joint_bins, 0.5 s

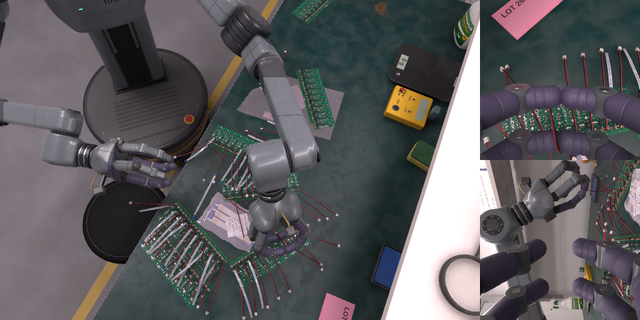R joints 30 41 -39 120 75 -22 161, 687 51 178, 50 87 0, 0 0 -100, 24, tips 22 -22 176, 22 21 176, -22 21 176, -22 -21 176. L joints 75 24 -40 44 -138 76 -81, 937 263 108, 52 2 -85, 3 -100 0, 0, tips 22 8 156, 22 -8 155, -22 -8 155, -22 7 155. Torso joints 439. Camera 1043 115 1006, -36 13 -92, 32 95 1

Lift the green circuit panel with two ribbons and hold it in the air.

128 128 128 128 128 128 128 41 128 128 128 128 128 128 128 128 128 128 128 128 142 120 128 108 128 133 120 0 128 128 128 128 128 128 128 127 128 128 130 128 128
